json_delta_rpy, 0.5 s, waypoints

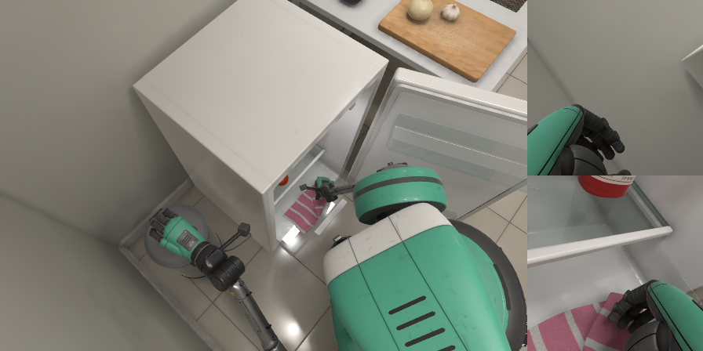R 223 -494 158, 12 14 -98, -20 -97 -16, 36, tips 15 21 124, 21 72 126, 4 73 126, -13 73 122, -27 74 110. L 691 -209 804, 55 -46 -70, -54 44 -72, 20, tips 15 -29 125, 21 -64 125, 4 -64 125, -12 -65 122, -28 -68 109. Camera 425 42 1637, 2 -40 -92, -100 5 -5

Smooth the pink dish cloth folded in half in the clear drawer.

{"right": {"position": {"x": 28.6, "y": 16.5, "z": -16.6}, "rotation": {"roll": -1.0, "pitch": 4.3, "yaw": 21.3}, "thumb": {"thumb_x": 0.1, "thumb_y": -0.2, "thumb_z": 0.1}, "index": {"index_x": 0.0, "index_y": -0.1, "index_z": 0.0}, "middle": {"middle_x": 0.4, "middle_y": 0.6, "middle_z": -0.6}, "ring": {"ring_x": -0.3, "ring_y": -0.6, "ring_z": 0.3}, "little": {"little_x": 0.0, "little_y": 0.2, "little_z": 0.0}}, "left": {"position": {"x": -0.5, "y": 0.3, "z": -0.8}, "rotation": {"roll": 0.5, "pitch": 0.1, "yaw": -0.2}, "thumb": {"thumb_x": -0.2, "thumb_y": 0.7, "thumb_z": -0.1}, "index": {"index_x": 0.0, "index_y": -0.2, "index_z": 0.1}, "middle": {"middle_x": 0.0, "middle_y": 0.4, "middle_z": 0.5}, "ring": {"ring_x": 0.0, "ring_y": -0.1, "ring_z": 0.0}, "little": {"little_x": 0.1, "little_y": -0.2, "little_z": 0.0}}}
